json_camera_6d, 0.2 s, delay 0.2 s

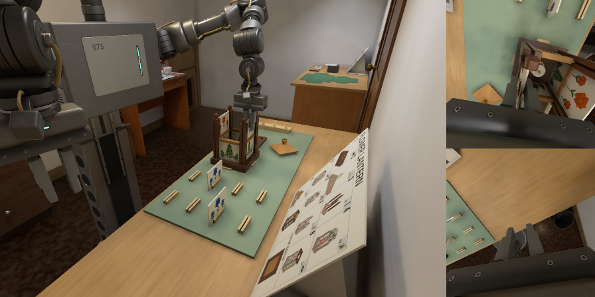R -248 61 376, 1 89 46, -69 34 -64, 22. L 97 -82 899, 1 89 46, -88 -21 42, 13. Base. Camera 1312, -1 -89 -46
{"right": {"position": [-0.248, 0.061, 0.376], "rotation": [0.725, 0.310, -0.615, -0.688, 0.342, -0.640], "gripper": 0.022}, "left": {"position": [0.097, -0.082, 0.899], "rotation": [-0.475, 0.411, -0.778, -0.880, -0.214, 0.424], "gripper": 0.013}, "base": [0.000, 0.000, 0.000]}

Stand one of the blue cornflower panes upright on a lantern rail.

{"right": {"position": [-0.248, 0.062, 0.376], "rotation": [0.725, 0.310, -0.615, -0.688, 0.342, -0.640], "gripper": 0.022}, "left": {"position": [0.097, -0.095, 0.892], "rotation": [-0.475, 0.411, -0.778, -0.880, -0.215, 0.424], "gripper": 0.022}, "base": [0.000, 0.000, 0.000]}
